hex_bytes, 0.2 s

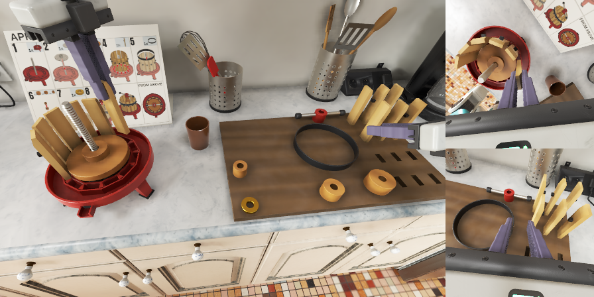R 403 350 400, -18 61 77, 98 1 22, 34. L -249 232 388, 0 100 0, 41 0 91, 11. Base. Head 1 46. Camera 456, 0 72 69, 100 0 0

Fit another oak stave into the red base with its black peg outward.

7B393D82B7487F087ABBD800800800800800800FFF800800800800800
